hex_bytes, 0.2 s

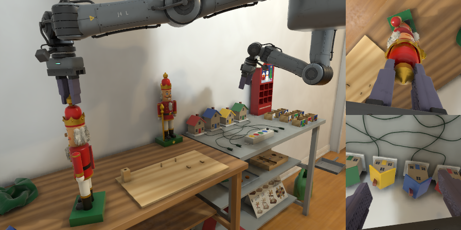R 412 212 1365, -16 96 23, -59 9 -80, 94. L -309 127 682, 0 100 0, -94 0 34, 26. Base. Camera 520, -1 27 96, 100 5 0

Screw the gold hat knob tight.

8008008008008008000008037F5801802809D44C28800800800
